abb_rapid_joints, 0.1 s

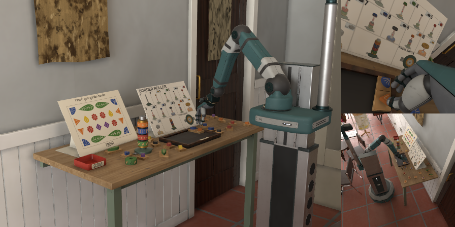R joints 106 42 115 -14 15, -66 -536 72, 14 -7 -99, -46 -89 0, 20, tips 15 29 124, 24 64 125, 7 65 125. Torso joints 736. Base. Camera 1841 895 674, -73 -64 -23, -66 75 0
MoveAbsJ [105.6,42.0,114.5,-14.2,14.7], vmax, fine, tool0;
g_MoveTo 20.2;
Set_thumb [15.3,29.0,124.5];
Set_index [24.4,63.9,125.4];
Set_middle [6.6,64.5,125.4];
Set_torso [735.6];
Set_base [0.0,0.0,0.0];

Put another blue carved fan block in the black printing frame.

g_MoveTo 24.1;
Set_thumb [15.3,23.5,125.5];
Set_index [23.9,71.9,126.9];
Set_middle [6.1,60.0,122.3];
